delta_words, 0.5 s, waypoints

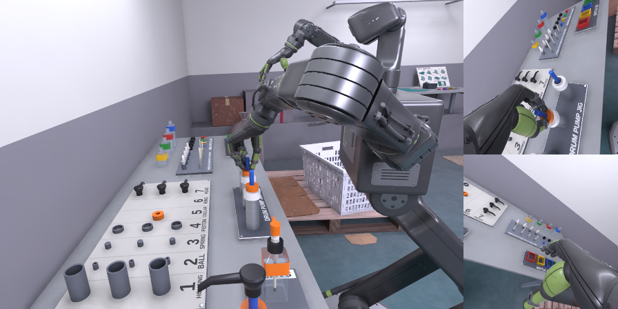R 180 79 1165, 0 100 0, -98 0 19, 96, tips 15 -12 123, 21 106 124, 4 106 125, -13 107 122, -28 104 102. L 35 275 732, 3 100 -3, 77 -4 -64, 11, tips 15 -34 124, 24 -60 125, 6 -60 125, -10 -40 66, -21 -39 60. Base. Camera 413, -1 31 95, 100 4 0

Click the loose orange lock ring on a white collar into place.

R right 2 L right 1 down 21 near 3 tipaway 0 open 1t500500500i500500500m500500500r500500500l501500500 B500500500
